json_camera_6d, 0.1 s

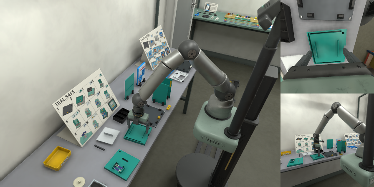R -14 212 1268, -3 79 61, 94 23 -26, 106. Camera 989, 3 -79 -61
{"arm": {"position": [-0.014, 0.212, 1.268], "rotation": [0.346, -0.562, 0.752, 0.938, 0.232, -0.258], "gripper": 0.106}}

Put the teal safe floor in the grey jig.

{"arm": {"position": [-0.015, 0.224, 1.278], "rotation": [0.345, -0.562, 0.752, 0.938, 0.232, -0.257], "gripper": 0.106}}
